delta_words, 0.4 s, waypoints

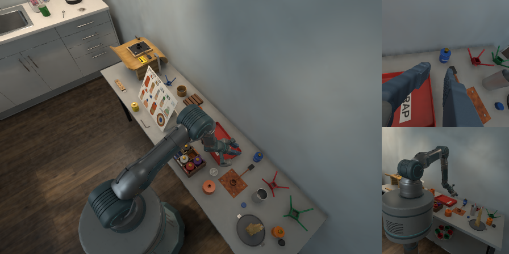R 316 1106 499, 77 63 9, 11 0 -99, 33. Base. Camera 2090, 2 85 53, 100 -2 0

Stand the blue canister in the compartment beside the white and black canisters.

R right 143 down 33 away 11 tipright 1 B500500500
